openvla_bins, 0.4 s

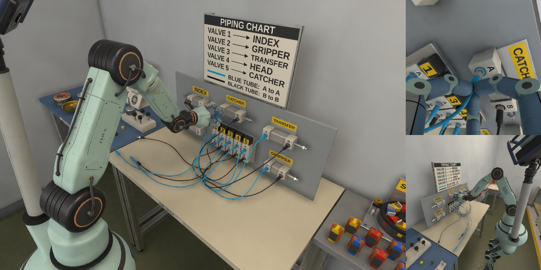R 61 -86 1130, 68 -13 73, 71 -17 -69, 6, tips 0 -10 133, 9 5 133, -10 6 133. Base. Camera 799, 0 -84 -55

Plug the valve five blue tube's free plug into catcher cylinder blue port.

137 123 136 128 128 128 0 128 129 126 124 126 125 130 127 125 128 128 128
